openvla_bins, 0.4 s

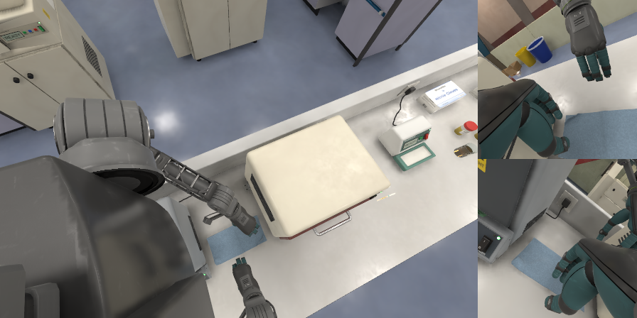R 8 447 789, 1 36 93, -41 -85 33, 32, tips 15 23 125, 21 70 126, 4 70 125, -13 71 122. L 17 272 814, 0 37 93, -80 -56 22, 31, tips 15 -24 124, 21 -70 125, 4 -70 125, -12 -70 122. Base. Camera 1025, 0 -36 -93

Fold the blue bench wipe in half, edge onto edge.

done
